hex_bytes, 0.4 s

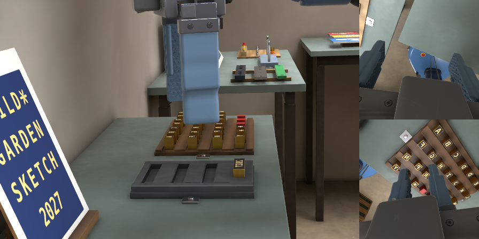R 22 150 1073, 0 100 0, -79 0 61, 28. L 5 97 521, 0 100 0, -14 0 99, 94. Base. Camera 1125, -1 22 98, 100 5 0

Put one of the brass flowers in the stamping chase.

5FD68D9F980B7ED44EB2A800800800800800800000800800800
